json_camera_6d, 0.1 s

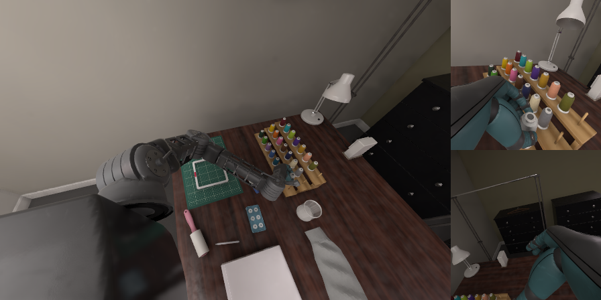R 356 124 101, -4 -20 98, 100 -3 3, 96, tips 15 -12 123, 21 106 124, 4 106 125, -13 107 122. L 323 128 741, 71 38 59, 4 81 -58, 24, tips 15 -27 124, 24 -65 125, 6 -66 125, -10 -43 56. Base. Camera 846, 0 -57 -82
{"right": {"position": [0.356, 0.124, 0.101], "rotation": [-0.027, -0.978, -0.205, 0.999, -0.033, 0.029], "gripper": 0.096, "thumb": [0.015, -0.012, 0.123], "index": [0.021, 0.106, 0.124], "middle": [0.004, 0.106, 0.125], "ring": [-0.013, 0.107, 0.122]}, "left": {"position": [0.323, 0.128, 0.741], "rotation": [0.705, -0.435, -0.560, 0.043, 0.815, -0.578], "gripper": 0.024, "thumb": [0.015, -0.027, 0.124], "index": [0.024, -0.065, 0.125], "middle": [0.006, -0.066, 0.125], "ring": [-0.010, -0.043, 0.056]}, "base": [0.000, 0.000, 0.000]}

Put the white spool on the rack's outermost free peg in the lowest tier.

{"right": {"position": [0.356, 0.124, 0.101], "rotation": [-0.026, -0.978, -0.205, 0.999, -0.033, 0.029], "gripper": 0.096, "thumb": [0.015, -0.012, 0.123], "index": [0.021, 0.106, 0.124], "middle": [0.004, 0.106, 0.125], "ring": [-0.013, 0.107, 0.122]}, "left": {"position": [0.331, 0.134, 0.746], "rotation": [0.717, -0.433, -0.546, 0.052, 0.815, -0.577], "gripper": 0.009, "thumb": [0.016, -0.042, 0.119], "index": [0.023, -0.057, 0.123], "middle": [0.006, -0.058, 0.123], "ring": [-0.010, -0.042, 0.056]}, "base": [0.000, 0.000, 0.000]}
